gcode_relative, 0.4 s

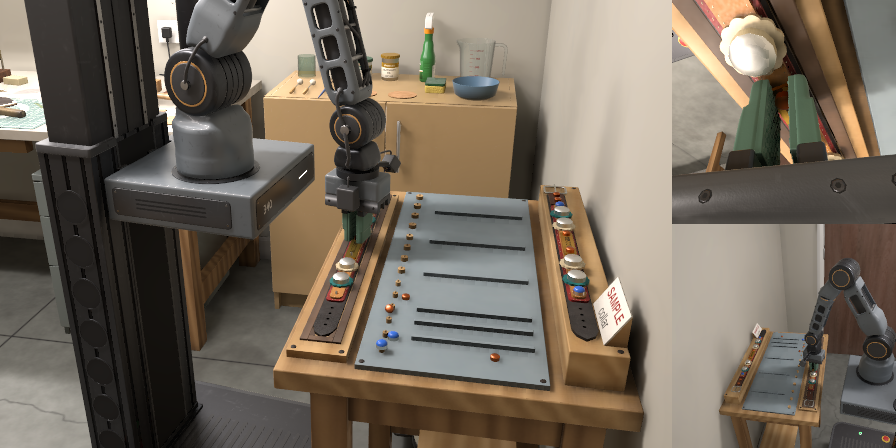R 343 -48 31, 0 0 -100, 99 -14 0, 10. Base. Camera 654 -1089 528, -29 87 -41, 95 32 -1

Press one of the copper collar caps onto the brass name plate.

G91 G1 X-0.5 Y0.0 Z-7.2 A0.0 B0.0 C0.0 S0.0
